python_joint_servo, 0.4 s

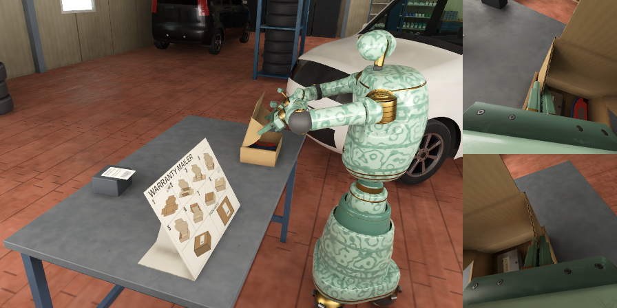R joints 69 36 -74 121 57 -115 120, 546 -140 965, 76 -8 -65, -13 -99 -3, 2. L joints 89 26 -96 115 64 -110 135, 547 79 964, 76 7 -65, 11 -99 3, 2. Torso joints 306. Base. Camera 330 1617 1571, 20 -88 -43, -97 -24 4
right.servo_j([1.210, 0.621, -1.296, 2.112, 0.995, -2.002, 2.098])
right.gripper.move(0.002)
left.servo_j([1.549, 0.449, -1.672, 2.006, 1.124, -1.928, 2.363])
left.gripper.move(0.002)
torso.move(0.306)
base.move(0.000, 0.000, 0.000)

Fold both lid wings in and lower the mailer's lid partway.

right.servo_j([1.075, 0.692, -1.487, 2.192, 0.412, -1.862, 2.167])
right.gripper.move(0.000)
left.servo_j([1.431, 0.452, -1.860, 2.087, 0.699, -2.039, 2.553])
left.gripper.move(0.000)
